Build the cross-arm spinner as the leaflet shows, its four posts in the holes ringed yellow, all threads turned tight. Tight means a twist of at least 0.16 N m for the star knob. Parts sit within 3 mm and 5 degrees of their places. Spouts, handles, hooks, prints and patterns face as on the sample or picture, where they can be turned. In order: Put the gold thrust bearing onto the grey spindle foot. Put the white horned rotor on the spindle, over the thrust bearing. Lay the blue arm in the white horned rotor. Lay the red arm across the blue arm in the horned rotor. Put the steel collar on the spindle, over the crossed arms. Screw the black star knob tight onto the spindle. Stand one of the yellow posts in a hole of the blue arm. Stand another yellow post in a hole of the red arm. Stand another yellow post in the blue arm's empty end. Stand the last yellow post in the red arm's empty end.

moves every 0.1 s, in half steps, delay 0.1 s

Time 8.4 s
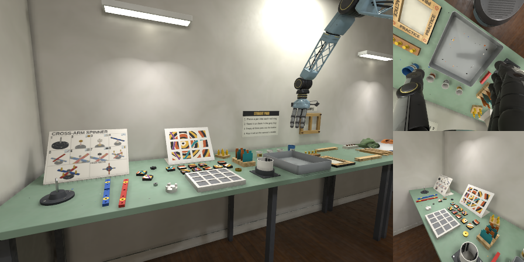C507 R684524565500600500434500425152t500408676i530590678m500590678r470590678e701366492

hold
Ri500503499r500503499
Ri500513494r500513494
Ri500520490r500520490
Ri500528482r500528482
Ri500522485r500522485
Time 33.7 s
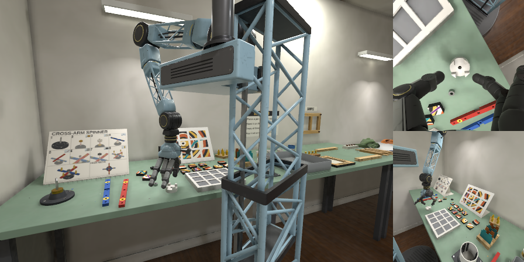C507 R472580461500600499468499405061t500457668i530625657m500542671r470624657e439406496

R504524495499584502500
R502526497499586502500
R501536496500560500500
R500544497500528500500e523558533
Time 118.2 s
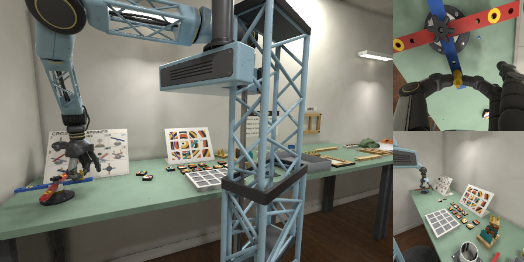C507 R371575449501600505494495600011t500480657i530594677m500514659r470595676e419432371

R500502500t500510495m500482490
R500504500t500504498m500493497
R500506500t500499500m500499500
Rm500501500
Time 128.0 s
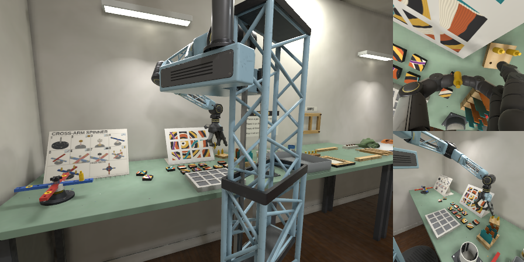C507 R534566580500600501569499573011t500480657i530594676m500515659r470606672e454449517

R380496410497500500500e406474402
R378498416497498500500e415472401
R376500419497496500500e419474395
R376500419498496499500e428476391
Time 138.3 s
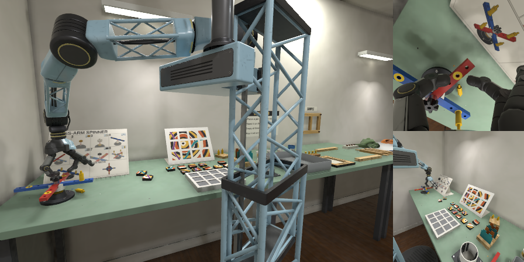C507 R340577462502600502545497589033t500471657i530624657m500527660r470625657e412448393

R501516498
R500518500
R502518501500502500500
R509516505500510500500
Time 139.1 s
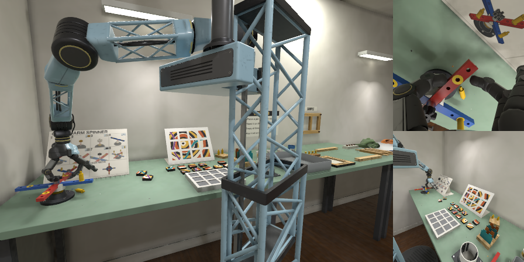C507 R343582463500600500557500582047t500464657i530624657m500534660r470625657e412450394

R550498504500558500500
R554500499500564500500e507488468
R556500493500566500500
R559500485500568500500
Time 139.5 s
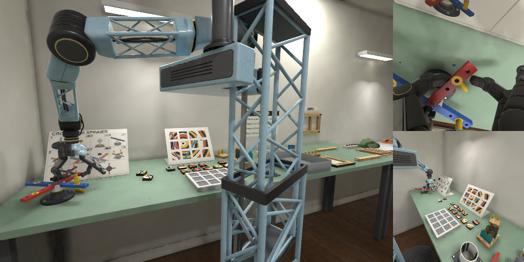C507 R353582464500600500585500552048t500463658i530624657m500534660r470625657e413447390

R559498480500568500500e511482460
R555500474501564498500e513488457
R550500471500560497500e513488460
R543500470500556497500e512488464
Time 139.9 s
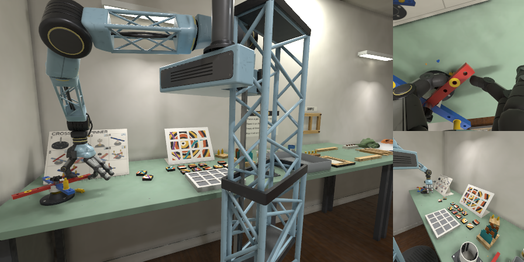C507 R365582460499600500600501506048t500463658i530624657m500534660r470625657e415443381

R539502472498550499500e510490470
R532500474500540500500
R526498480500530500500
R514498488501516498500
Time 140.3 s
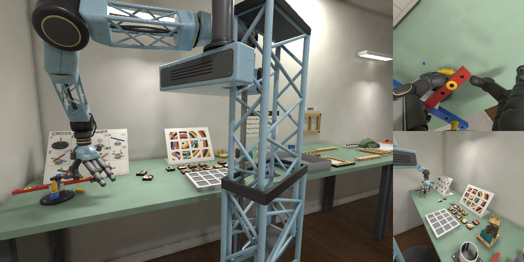C507 R373582454499600500595501470048t500463658i530624657m500534660r470625657e417440375

hold
hold
hold
R502484501
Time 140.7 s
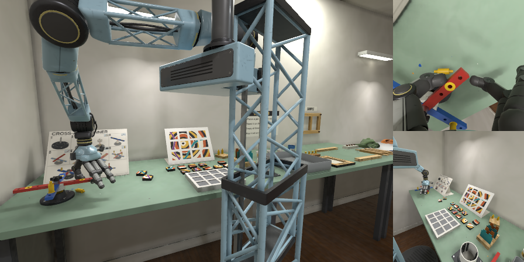C507 R375582452500600501593500463048t500463658i530624657m500534660r470625657e418439373

R502470501500494500500
R506468495500472500500e505482486
R515478491502444497500
R518484486507426498500e514490468
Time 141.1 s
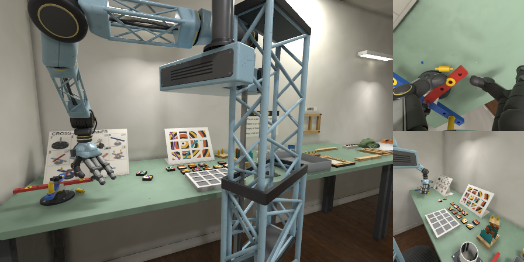C507 R375578452500600501596500471048t500463658i530624657m500534660r470625657e418436372

R518488483508420499500e519490459
R520500487510422500500e520502457
R517508491510424500500e517508465
R519524495510428500500
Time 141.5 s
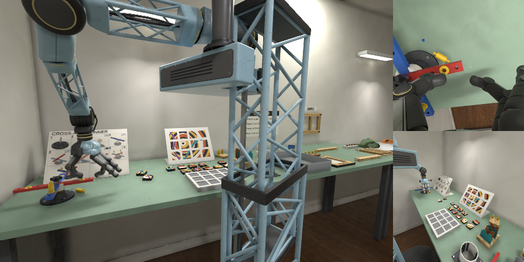C507 R379575449499600506597500525048t500463658i530624657m500534660r470625657e422434365

R514526498510430503500
R513532503509432505500
R512534504509434505500e535594448
R509536505508436506500e540612445
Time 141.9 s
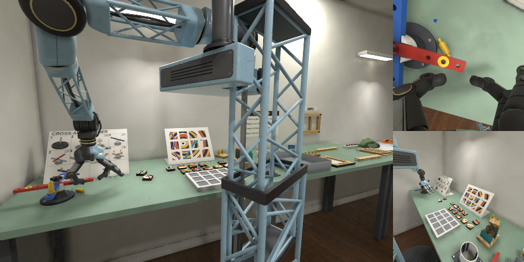C507 R382581449493599511572498569048t500463658i530624657m500534660r470625657e424438361

R509538502507432508500e537600455
R509538505504434508500e522580484
R508536509502440507500e515566497
R509534507502454504500e504542508
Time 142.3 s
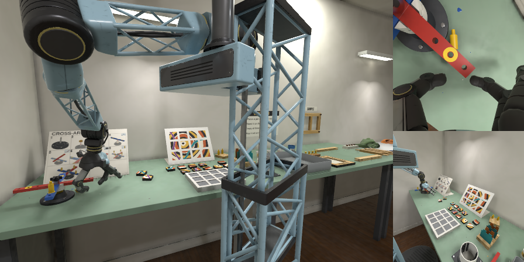C507 R383588449484598510534496594048t500463658i530624657m500534660r470625657e430457353

R506526502500472503500e498520509
R502516501500488503500e498510506
Re499506504
hold
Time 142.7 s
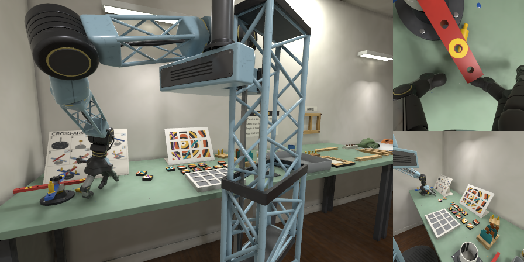C507 R384594450480598507511496599048t500463658i530624657m500534660r470625657e431463354

hold
R498500503t500502499m500498500
R492500504498502499500t500506499m500495500
R482502507t500509499
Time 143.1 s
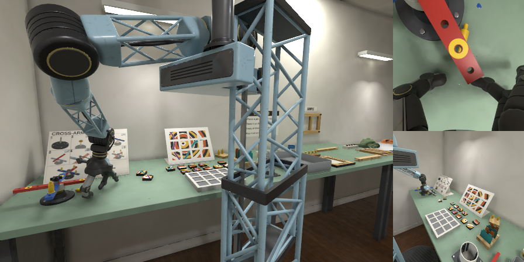C507 R384594450479598507511496599048t500463658i530624657m500534660r470625657e431463354

R471504508t500509500m500495500
R465504506t500505500m500495500
R464502505t500503500m500495500e484484521
R463502502t500500499i500499501m500497499r500499501e477472530
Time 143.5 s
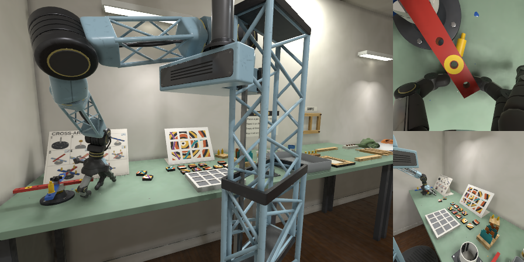C507 R379595452480598506512496599033t500471658i530624657m500528660r470625657e428463358

R464502505t500505498i500496504m500490496r500494505e480474525
R469502504t500500501i500501500m500499500r500500501e487490520
R474502505t500501500i500500501m500497500
R478500506t500499501i500502498m500504502r500503497
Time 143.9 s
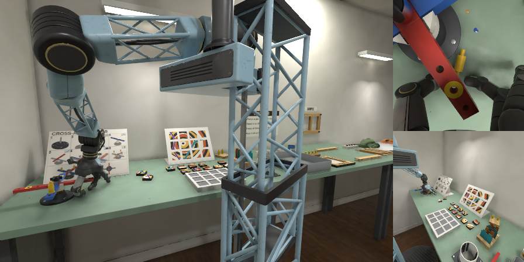C507 R372595453480598506512496599023t500474657i530623658m500521658r470622659e424459364

R482500507
R484500505502500501500r500501499
R488500503m500501501
R493500502
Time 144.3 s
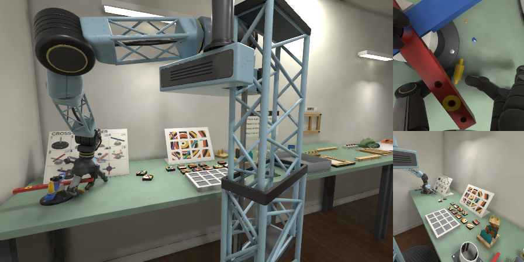C507 R367595454480598506512496599027t500473658i530625657m500524659r470624657e423459366

hold
Rt500500501
hold
Rt500502501m500498500
R499500502500502500500t500505500m500495500
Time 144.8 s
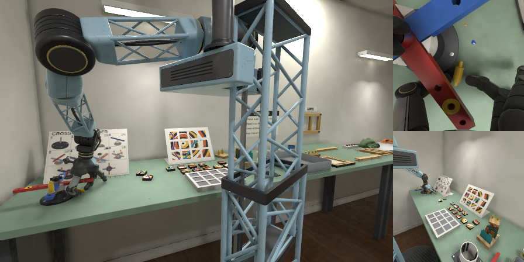C507 R366595454480598507512496599028t500473658i530625656m500524660r470625657e423459366

R500500503500504500500m500495500
R499500504501508498500t500504500m500495500
R500500503501508498500t500503500m500495500
Rt500503500
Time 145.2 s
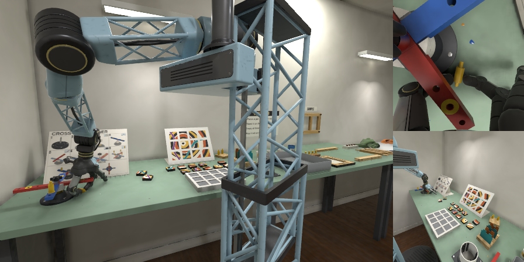C507 R366595454480598507515496599018t500478658i530625656m500519660r470625657e423458367

R500500500500502500500t500503500
Rt500500499i500499501m500498499r500499501
Rt500501498i500493506m500495497r500495504
Rm500496498r500493506
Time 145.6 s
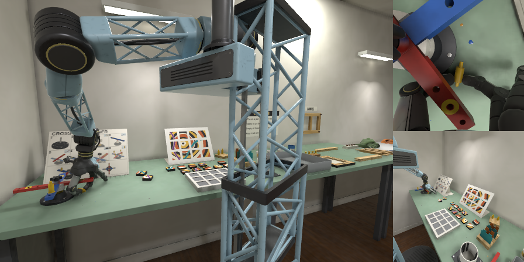C507 R366595454480598508516496599014t500479658i530625657m500517660r470624657e422458367

R500500500t500502499i500493506m500496499r500492506
Ri500492506r500493505
R506500499i500492506r500493505
R511498499t500503499i500493505m500496498r500494504
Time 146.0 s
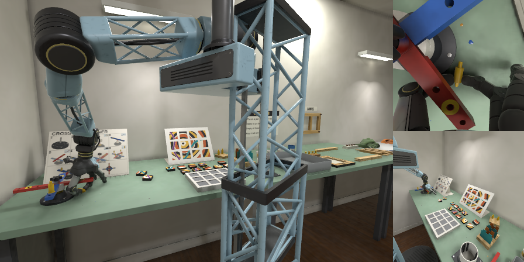C507 R366595454480598508516495599013t500479658i530615665m500516660r470616663e422458367

R522498497i500493505m500495498r500494504e507502488
R532498497i500493504m500494497r500493505e508504486
R541500496t500504498i500493504r500493505e509498482
R545502494i500494503m500493497r500492505e508498483
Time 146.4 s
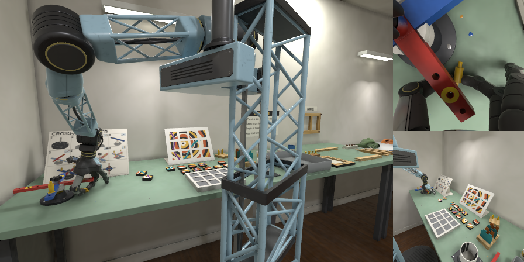C507 R371595454481598508516495599013t500479658i530606671m500515660r470612666e424458364

R546502495t500505498i500493504r500492505e509498482
R548502497i500493503r500492505e508502486
R545504497t500504499i500494503m500494498r500492505e507502488
R541504496t500503499m500495498r500492505e506506492
